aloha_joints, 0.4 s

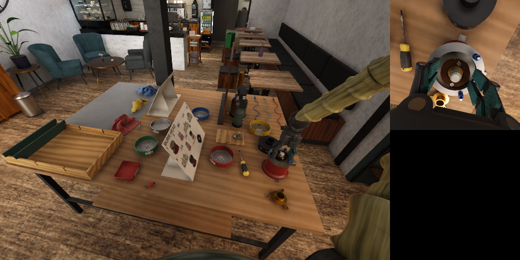R joints 143 46 -18 103 -44 -32 -158, 581 -654 141, 0 0 -100, -47 -88 0, 72. Torso joints 759. Base. Head -16 40. Camera 132 -24 817, 74 -21 -64, -27 -96 0
[2.497, 0.803, -0.310, 1.792, -0.763, -0.552, -2.750, 0.64, 0.759, 0.000, 0.000, 0.000, -0.278, 0.698]

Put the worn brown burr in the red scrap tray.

[2.490, 0.804, -0.308, 1.792, -0.765, -0.545, -2.748, 0.64, 0.759, 0.000, 0.000, 0.000, -0.277, 0.697]
